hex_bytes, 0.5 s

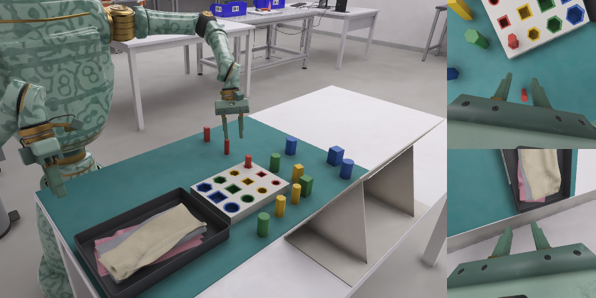R -371 460 620, 23 94 -25, 62 -34 -71, 39. L 40 515 1008, 9 94 -33, -100 7 -7, 39. Base. Camera 1367, 1 49 87, 100 -1 0

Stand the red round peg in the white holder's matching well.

800800800800800800A4B68189E7918E691F433A53800800800
